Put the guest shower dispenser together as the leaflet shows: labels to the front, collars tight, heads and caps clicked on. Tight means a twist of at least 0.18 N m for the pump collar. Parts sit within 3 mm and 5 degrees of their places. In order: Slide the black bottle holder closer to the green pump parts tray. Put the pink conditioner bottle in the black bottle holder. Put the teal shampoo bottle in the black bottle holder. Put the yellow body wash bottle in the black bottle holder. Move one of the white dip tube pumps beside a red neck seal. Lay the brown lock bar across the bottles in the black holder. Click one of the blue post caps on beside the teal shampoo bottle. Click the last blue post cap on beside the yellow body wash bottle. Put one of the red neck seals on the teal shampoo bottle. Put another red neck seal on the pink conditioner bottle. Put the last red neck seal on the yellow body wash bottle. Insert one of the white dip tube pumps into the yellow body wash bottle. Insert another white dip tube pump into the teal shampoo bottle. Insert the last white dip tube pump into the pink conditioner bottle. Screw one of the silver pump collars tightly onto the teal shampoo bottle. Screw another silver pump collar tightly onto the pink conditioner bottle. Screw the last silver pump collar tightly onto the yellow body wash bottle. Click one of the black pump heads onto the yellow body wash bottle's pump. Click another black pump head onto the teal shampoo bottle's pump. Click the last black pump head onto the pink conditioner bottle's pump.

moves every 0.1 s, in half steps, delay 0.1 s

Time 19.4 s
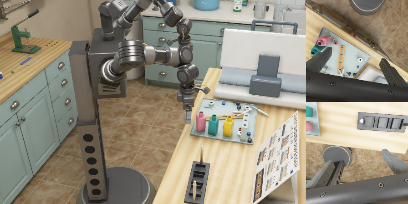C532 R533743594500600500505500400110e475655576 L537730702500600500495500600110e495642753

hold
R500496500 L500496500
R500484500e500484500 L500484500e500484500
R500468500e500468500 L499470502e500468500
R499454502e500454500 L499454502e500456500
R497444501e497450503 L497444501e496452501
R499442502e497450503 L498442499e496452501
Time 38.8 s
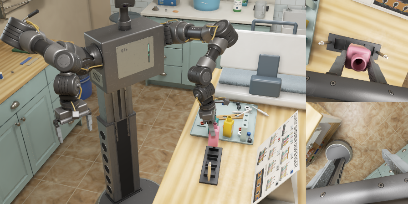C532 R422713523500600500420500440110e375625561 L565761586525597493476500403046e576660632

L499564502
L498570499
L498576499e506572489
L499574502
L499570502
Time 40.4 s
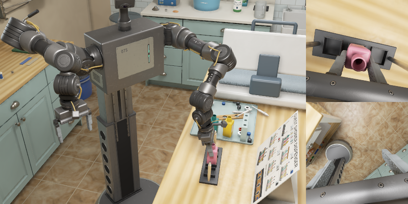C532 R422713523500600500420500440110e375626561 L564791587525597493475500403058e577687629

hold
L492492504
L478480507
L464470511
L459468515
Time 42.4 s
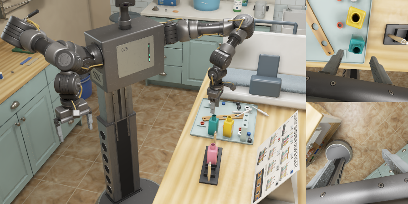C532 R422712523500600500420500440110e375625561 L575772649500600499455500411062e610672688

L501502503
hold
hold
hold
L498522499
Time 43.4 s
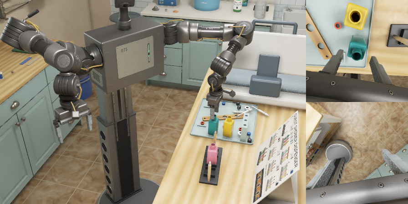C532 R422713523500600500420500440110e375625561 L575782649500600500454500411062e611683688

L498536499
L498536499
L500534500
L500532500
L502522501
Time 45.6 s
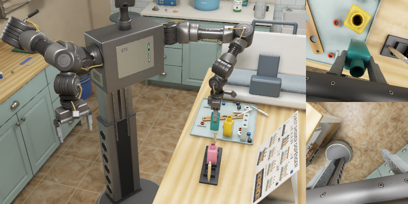C532 R422713523500600500420500440110e375625561 L576778643500600499491499400045e610678684

L509420450500420500500
L511432446500420500500
L515442442500418500500
L516460431500418500500
L517476423500418500500e476474442
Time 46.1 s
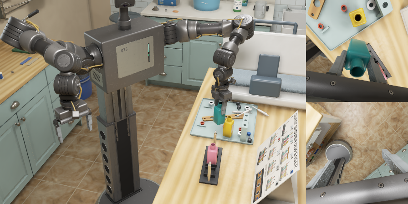C532 R422713523500600500420500440110e375625561 L579760630500600500558500418045e607668677

L518496415500418500500e473480433
L518506415500424500500e473492433
L514508433500440500500
L510506455498460499500
L506504477498476499500
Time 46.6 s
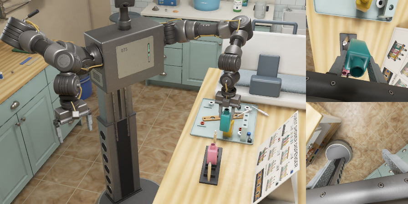C532 R422713522500600500420500440110e375625561 L583760610500600501595500469045e602666663

L505502487498486499500
hold
L501500498500498500500
hold
hold
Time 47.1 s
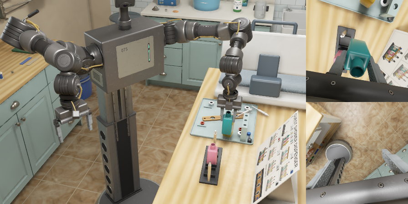C532 R422713523500600500420500440110e375625561 L584760608500600500597500476045e601667661

L500500500
L490506498
L474518495
L455530488500502500500
L443538486
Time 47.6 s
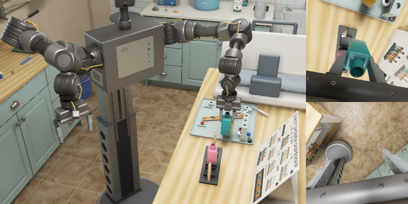C532 R422712523500600500420500440110e375625561 L581763607500600500597500476045e600670658

L442542485
L449548488500502500500
L465556492e484536469
L482568496e487544476
L496572501e491544484
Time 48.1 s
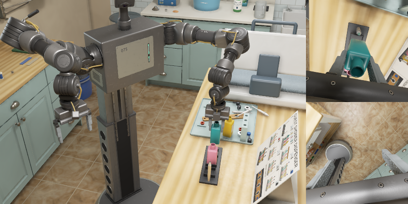C532 R422713523500600500420500440110e375625561 L569775604500600500597500474045e596679650

L500568500e497548490
L502556501e498544495
L502548501e497536497
L500534500
hold
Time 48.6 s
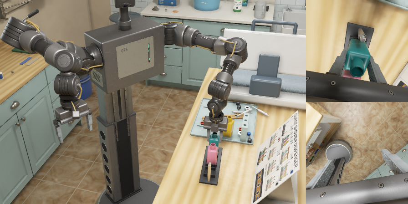C532 R422713523500600500420500440110e375625561 L569790604500600500597500474045e595688648

hold
hold
L499500502500500500515
L499500502500500500509
hold
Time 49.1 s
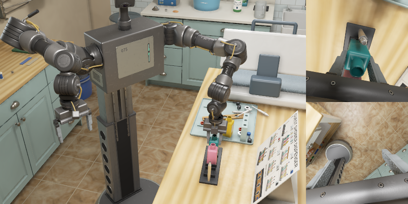C532 R422713523500600500420500440110e375625561 L569791604500600500597500474054e595689648

L500500500
L500498500
L500482500
L503462503500502500507
L511440517500506500500
L518426532500510500500
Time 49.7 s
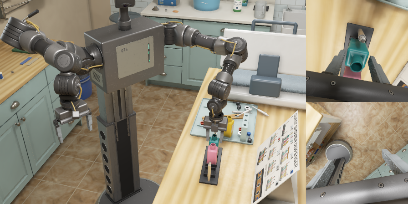C532 R422713522500600500420500440110e375625561 L569785605500600500596500472061e596684650

L529418549500514500500
L539420563500518500500e534436572
L551440578502520501500e534446582
L557464591502520501500
L562490599502520501500
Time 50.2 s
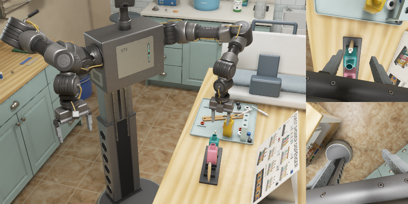C532 R422713523500600500420500440110e375625561 L580768622500600500591500458061e605671669

L564502604500520500500
L562508599500518500500
L554508587500516500500
L537512558e507502562
L517518530503506499500e504504525
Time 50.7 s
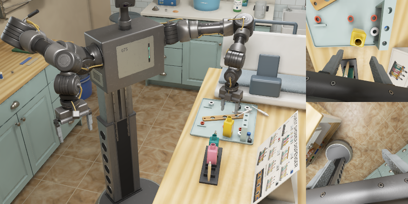C532 R422712523500600500420500440110e375625561 L594770645500600499584500446061e611673695

L505516508
L501512503
L502506501500500500500
hold
hold
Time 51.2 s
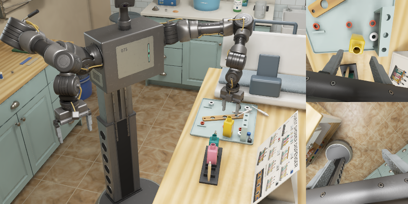C532 R422713522500600500420500440110e375625561 L595773645500600500583500445061e611674695

hold
hold
L499522497500496500500
L498544499500492500500
L499552502
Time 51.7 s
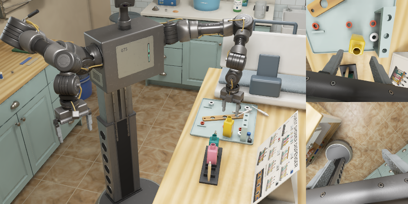C532 R422713523500600500420500440110e375625561 L594777645500600501585500447061e611677694

L500546500498496499500
L500540500
L498538499500498500500
L500536500500498500500
L500536500e499536502
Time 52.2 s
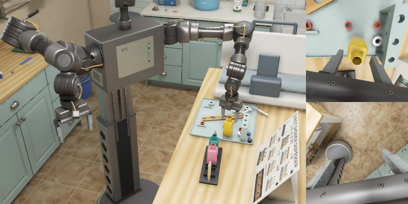C532 R422713523500600500420500440110e375625561 L594788645500600500586500449061e612683692

L500536500
L499532502
L500520500
L500508500
hold
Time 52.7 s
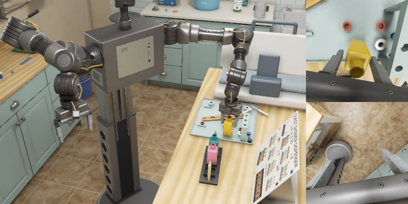C532 R422713523500600500420500440110e375625561 L594793645500600500586500449061e611689692

L498500499500500500473
hold
L499500502
hold
hold
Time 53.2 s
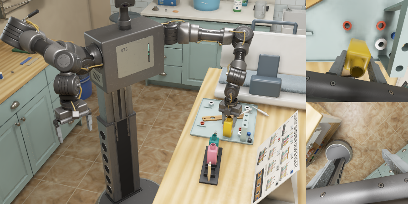C532 R422713523500600500420500440110e375625561 L594793645500600500586500449045e611689692

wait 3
L501482498500504500500
L498462493500512500500
L495442479500534500500
L489430464500558500500
L487420453500576500500e494440464
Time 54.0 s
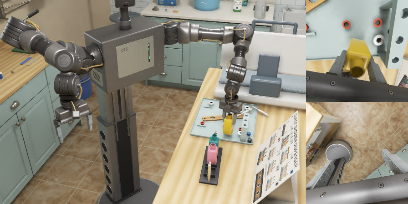C532 R422712523500600500420500440110e375625561 L594785643500600500577500436045e611683691

L487416448500582500500
L486416446500586500500
L486420444502586501500
L484432439500588500500
L482444432500588500500
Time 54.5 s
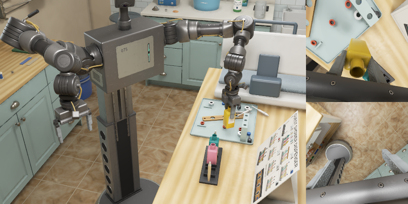C532 R422713523500600500420500440110e375625561 L590765629500600500516500401045e608669680

L479466422500588500500e471462428
L479480412500586500500
L477494405500588500500
L473500403498588499500
L473504403498586499500
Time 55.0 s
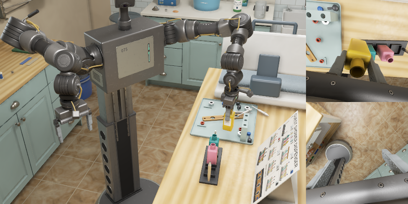C532 R422713522500600500420500440110e375625561 L584759606499600501437500422045e599663659

L473504403498586499500
L476504402498588499500
L476504402498588499500e429494413
L474502401498588499500
L474502406498584499500e426512422
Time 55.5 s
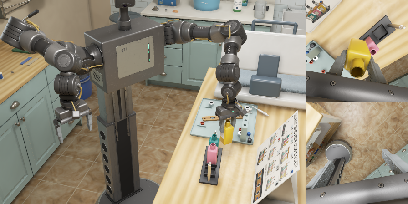C532 R422712523500600500420500440110e375625561 L578760584499600500402500479045e583663637

L482502427498564499500e444520444
L487502453498544499500e460516462
L494500475500526500500e476510479
L497500486500516500500e484508486
L498500493500508500500e492506493
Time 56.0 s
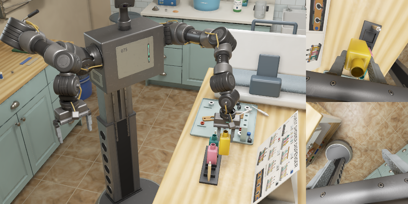C532 R422713522500600500420500440110e375625561 L574761570500600500403500523045e573666628

hold
hold
hold
L502498501
hold
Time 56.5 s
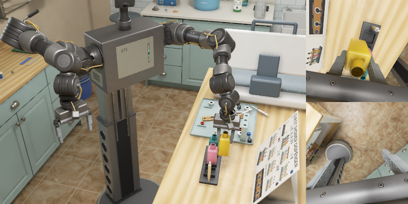C532 R422713523500600500420500440110e375625561 L574761569500600500403500525045e572667627

hold
hold
L487520500
L474544501
L463564502
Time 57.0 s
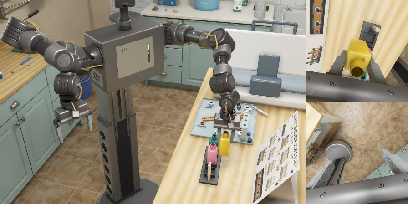C532 R422713523500600500420500440110e375625561 L572765569500600500403500525045e572669626

L460568500
L457572501
L457572501
L466568500
L472564501
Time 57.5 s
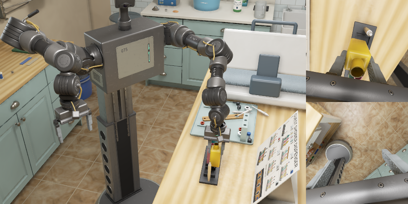C532 R422713523500600500420500440110e375625561 L563781569500600500403500525045e569681623

L485556501
L494548500
L500528500
hold
hold
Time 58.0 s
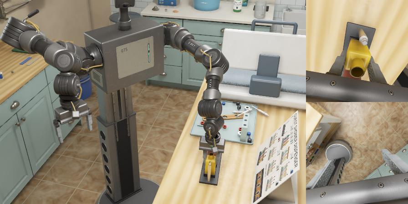C532 R422713523500600500420500440110e375625561 L560792569500600500403500525045e567689622

L500502500500500500514
L500502500500500500509
hold
hold
L502496501
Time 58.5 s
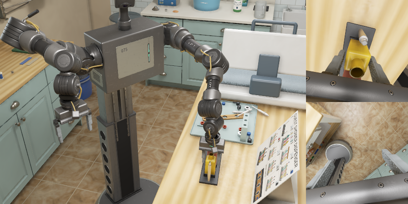C532 R422713523500600500420500440110e375625561 L560792569500600500403500525054e567689622

L501480503
L499458508500496500462
L499438527500482500500
L501424551502468501500
L502420582504456499500
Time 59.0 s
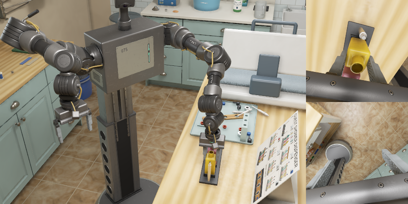C532 R422713522500600500420500440110e375625561 L560783572500600500402500518045e573680626

L505422598504448501500
L512444613504444501500
L523468630508442501500
L531488639511442500500
L536502647512442502500
